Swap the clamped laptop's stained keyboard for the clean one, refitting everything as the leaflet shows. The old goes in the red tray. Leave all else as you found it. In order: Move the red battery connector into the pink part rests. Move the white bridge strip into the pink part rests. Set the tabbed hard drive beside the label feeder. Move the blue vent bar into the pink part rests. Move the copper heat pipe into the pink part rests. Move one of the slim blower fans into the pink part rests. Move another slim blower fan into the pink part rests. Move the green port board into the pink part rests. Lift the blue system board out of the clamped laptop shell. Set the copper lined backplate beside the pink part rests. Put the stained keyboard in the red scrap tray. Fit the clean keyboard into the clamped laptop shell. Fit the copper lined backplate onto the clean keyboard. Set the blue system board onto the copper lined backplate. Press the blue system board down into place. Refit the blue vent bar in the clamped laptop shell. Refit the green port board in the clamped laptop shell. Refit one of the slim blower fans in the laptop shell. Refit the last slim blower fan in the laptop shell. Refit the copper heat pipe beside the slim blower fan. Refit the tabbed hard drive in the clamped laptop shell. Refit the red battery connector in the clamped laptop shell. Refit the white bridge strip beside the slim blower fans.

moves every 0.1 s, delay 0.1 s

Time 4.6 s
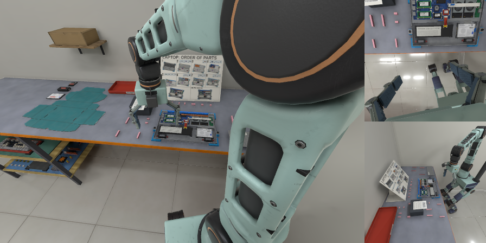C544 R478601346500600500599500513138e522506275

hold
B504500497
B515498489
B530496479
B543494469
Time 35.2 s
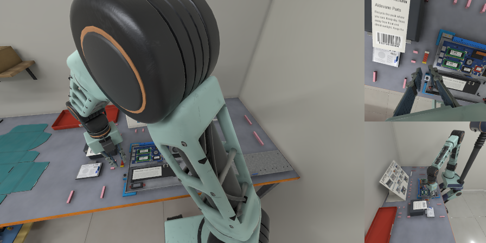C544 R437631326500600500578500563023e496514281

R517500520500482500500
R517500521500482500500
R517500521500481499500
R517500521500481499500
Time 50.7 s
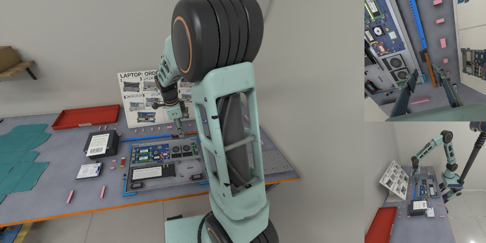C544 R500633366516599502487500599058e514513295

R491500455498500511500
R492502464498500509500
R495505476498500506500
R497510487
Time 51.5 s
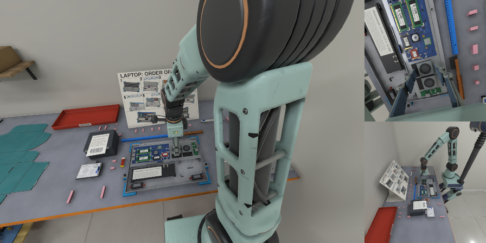C544 R495639347501600500487500599058e518509288

R500504500
hold
R500500500
R500500500500500500478
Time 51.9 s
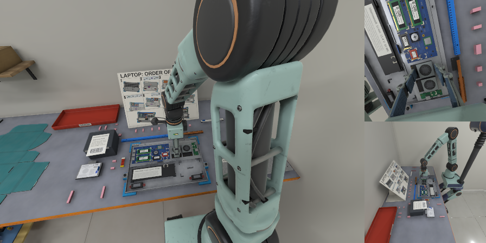C544 R495640347501600500487500599058e518510288

hold
hold
R500500499500500500500
hold
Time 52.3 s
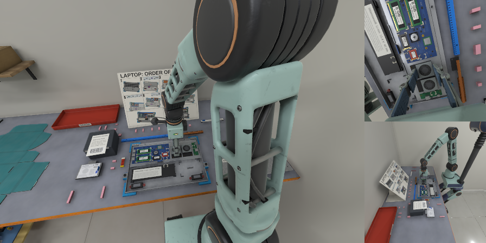C544 R495640347501600500487500599048e518510288

hold
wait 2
R500497499
R500493499
R501485499
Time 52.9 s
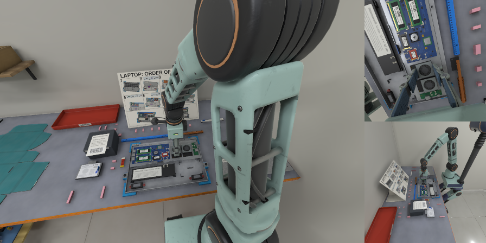C544 R495640347501600500487500599048e519509288

R502479501
R508482507
R515487514
R524493522
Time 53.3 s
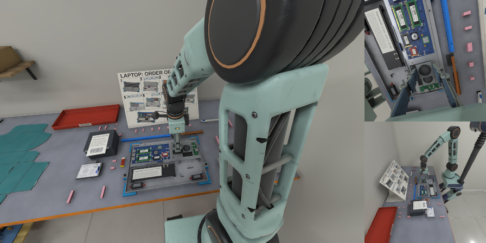C544 R498633349501600500487500599048e521508284

R532498528e501504514
R537500533e501506518
R539500534
R539501534
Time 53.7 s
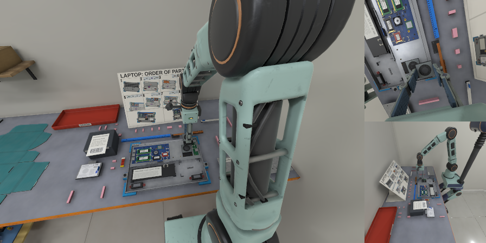C544 R511631361500600499487501599048e522510290

R540500534
R539500534
R538500533
R533503529
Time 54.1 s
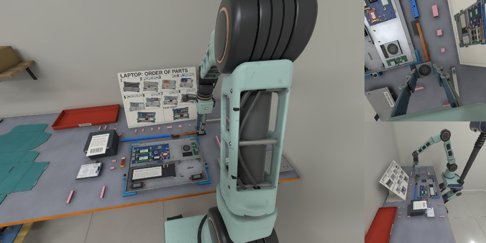C544 R531631377500600499487501599048e526515303

R528506524501500500500
R518511516
R509516508
R503518502
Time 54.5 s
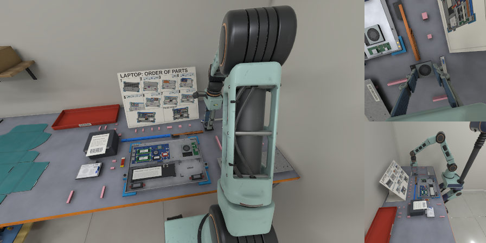C544 R539635384500600499487501599048e529519310

R501518500
R500514500
R499510500
R499505500
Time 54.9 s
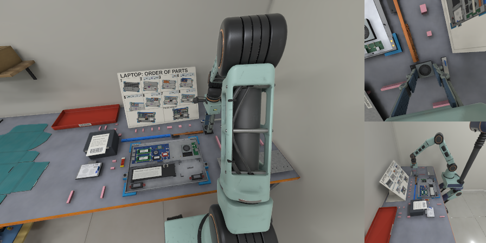C544 R540642384500600500487500599048e529522313

R500502500500500500511
R500502500
hold
hold
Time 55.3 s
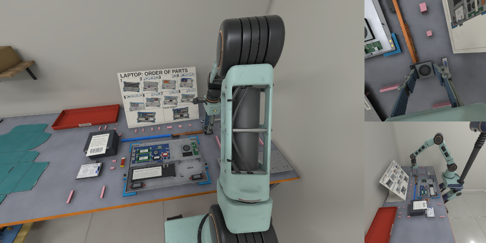C544 R540643384501600500487500599058e529522314

hold
hold
R500498500
R500495500
R500487500
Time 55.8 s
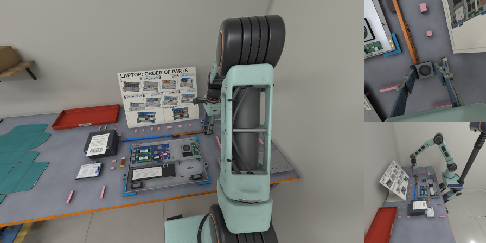C544 R540643384500600500487500599059e529522314

R499479500
R497477497
R493481492
R485488482
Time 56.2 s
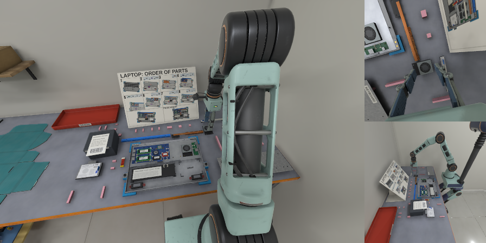C544 R539634383500600500487500599059e529518308

R477494474
R471498466
R468500462
R466500460
